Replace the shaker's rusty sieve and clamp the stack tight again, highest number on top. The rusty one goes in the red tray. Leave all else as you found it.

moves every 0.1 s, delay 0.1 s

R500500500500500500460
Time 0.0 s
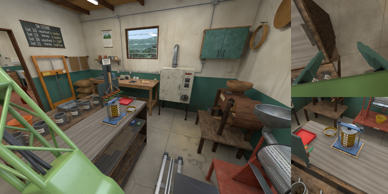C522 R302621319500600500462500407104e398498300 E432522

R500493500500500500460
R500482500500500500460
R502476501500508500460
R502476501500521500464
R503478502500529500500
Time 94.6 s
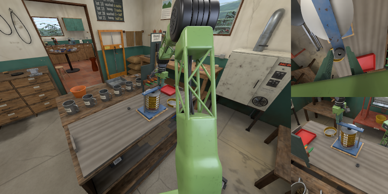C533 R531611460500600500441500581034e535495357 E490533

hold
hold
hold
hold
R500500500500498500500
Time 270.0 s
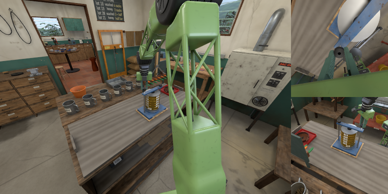C533 R495605430500600500600500506027e520484333 E490533

R500500500500500500500
hold
R500501500
R500504500
R500508500
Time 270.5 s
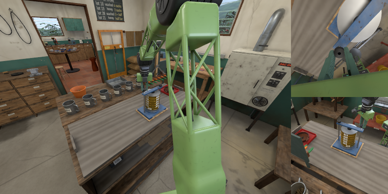C533 R495606429500600500600500507027e520484333 E490533

R500511501
R500512501
R500507500
R500502500
hold
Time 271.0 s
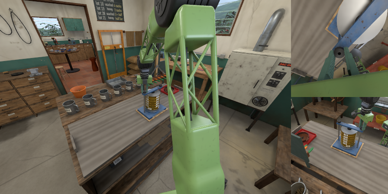C533 R495610430500600500600500507027e520485335 E490533

hold
R500502500500517500500
R501502500500534500500
R501502500500539500500
R501502500500539500500
R501502500500540500500
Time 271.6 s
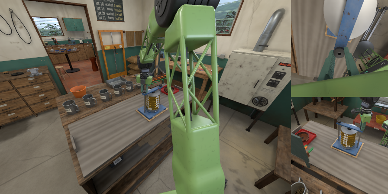C533 R495610430500600500592500461027e520485335 E490533

R501502500500540500500
R501502500500540500500
R501502500500540500500
R501502500500540500500
R502502500500540500500
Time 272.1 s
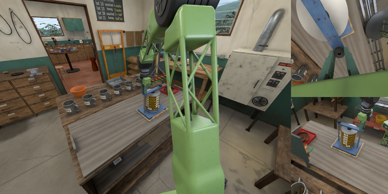C533 R495610430500600500532500405027e520485335 E490533

R502502500500540500500
R502502499500540500500
R502502499500539500500
R502502499499539500500
R502502499499540500500
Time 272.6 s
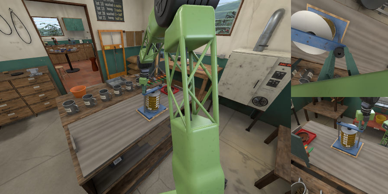C533 R495610430500600500466500406027e520485335 E490533

R502501499500540500500
R502501499500540500500
R501501498499540500500
R501501498500540500500
R501501498500540500500
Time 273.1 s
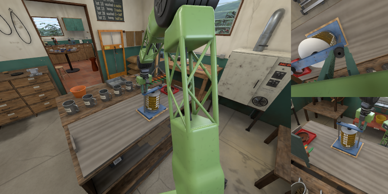C533 R495610430500600500410500455027e519485335 E490533

R501501498499540500500
R501501498499540500500
R501501498500540500500
R501501498500540500500
R500501498500539501500
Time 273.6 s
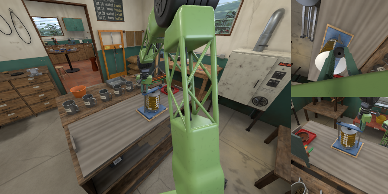C533 R495610430500600500404500530027e519485335 E490533

R500501498500539501500
R500501498500540501500
R500501498500540501500
R500501499500540500500
R500501499500540500500
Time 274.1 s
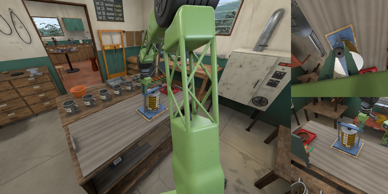C533 R495611430501600500457500590027e519485336 E490533

R499501499500540501500
R499501499500540500500
R499501499500540500500
R499501499500540500500
R500501500500540500500
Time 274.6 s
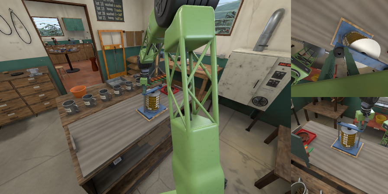C533 R495611430500600500532500595027e519485336 E490533

R500501500500540500500
R499501500500539500500
R499501500501539500500
R500501500500537500500
R500501500500523500500
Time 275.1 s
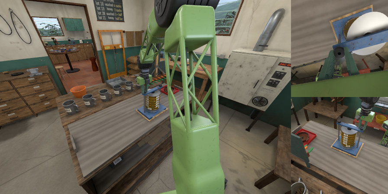C533 R495611430500600500587500549027e520485336 E490533

R500501500500508500500
R500501500500502500500
hold
hold
R500501500500500500510
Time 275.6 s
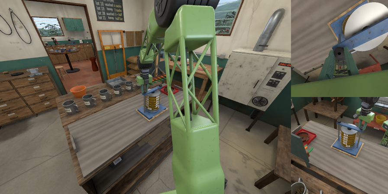C533 R495611430500600500591500543027e520485336 E490533

hold
hold
hold
R500500500500497500500
R500500501500483500500
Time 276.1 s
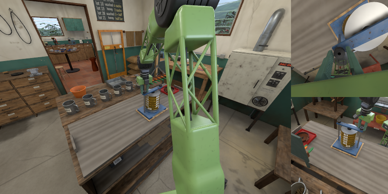C533 R495611429500600500590500544037e520485336 E490533

R500500500500469500500
R500500500500462500500
R500499500500461500500
R500500500500461500500
R500500500500461500500
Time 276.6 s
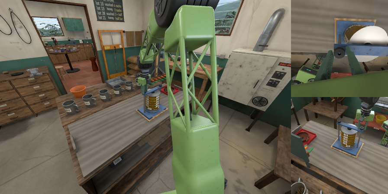C533 R495611430500600500541500591037e519485336 E490533

R500500500500461500500
R500500500500461500500
R500500500500461500500
R500500500500461500500
R500500500500461501500
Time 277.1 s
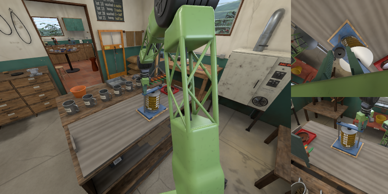C533 R495611430500600500474500597037e519485336 E490533

R500500500500461501500
R500500500500462500500
R500500500500462500500
R500500500500461500500
R500500500500461500500
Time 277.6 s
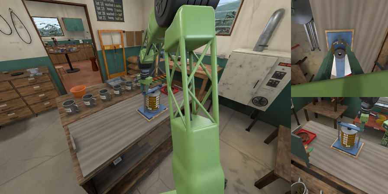C533 R495611430500600500412500547037e520485336 E490533

R500500500500461500500
R500500500500461500500
R500500500500461500500
R500500500500461500500
R500500500500461500500
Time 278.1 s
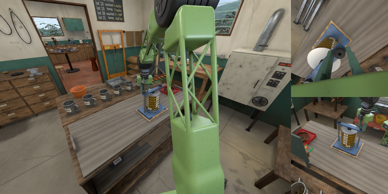C533 R495611430500600500404500473037e520485336 E490533

R500500500500461500500
R500500500500461500500
R500500500500461500500
R500500500500461500500
R500500500500461500500
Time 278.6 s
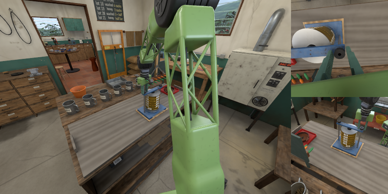C533 R495611430500600500442500419037e520485336 E490533

R500500500500461500500
R500500500500461500500
R500500500500461500500
R500499500500462500500
R500499500500462500500
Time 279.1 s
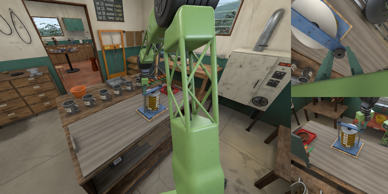C533 R495611430500600500514500401037e519485336 E490533

R500500500500461500500
R500500500500461500500
R500500500500461500500
R500500500500461501500
R500500500500461501500
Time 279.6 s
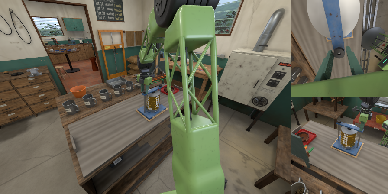C533 R495611430500600500582500443037e520485336 E490533

R500500500500472500500
R500500500500488500500
R500500500500497500500
hold
R500500500500500500463
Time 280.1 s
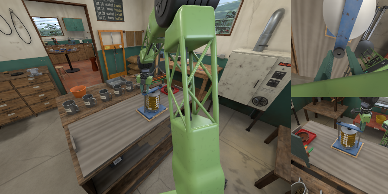C533 R495610430500600500594500466037e520485336 E490533

hold
hold
hold
hold
hold
